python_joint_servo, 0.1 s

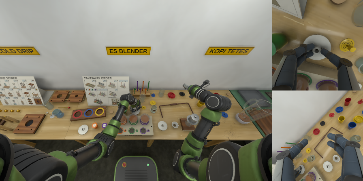R joints 29 3 139 43 -86 109, 525 -366 364, 63 -25 -73, -60 -76 -25, 52, tips 0 -35 145, 12 34 146, -12 34 146. L joints -18 16 74 35 -69 117, 558 3 26, 0 0 -100, 26 -96 0, 17, tips 0 17 144, 12 -17 145, -12 -18 146. Torso joints 676. Base. Head 0 52. Camera 109 -1 896, 62 0 -78, 0 -100 0
right.servo_j([0.500, 0.045, 2.431, 0.747, -1.502, 1.908])
right.gripper.move(0.052)
right.move_thumb(0.000, -0.035, 0.145)
right.move_index(0.012, 0.034, 0.146)
right.move_middle(-0.012, 0.034, 0.146)
left.servo_j([-0.313, 0.277, 1.295, 0.614, -1.211, 2.035])
left.gripper.move(0.017)
left.move_thumb(0.000, 0.017, 0.144)
left.move_index(0.012, -0.017, 0.145)
left.move_middle(-0.012, -0.018, 0.146)
torso.move(0.676)
base.move(0.000, 0.000, 0.000)
head.move(-0.001, 0.901)

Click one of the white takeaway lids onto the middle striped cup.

right.move_thumb(0.000, -0.034, 0.145)
right.move_index(0.012, 0.034, 0.147)
right.move_middle(-0.012, 0.034, 0.147)
left.gripper.move(0.002)
left.move_thumb(0.000, 0.014, 0.143)
left.move_index(0.012, -0.015, 0.145)
left.move_middle(-0.012, -0.014, 0.144)
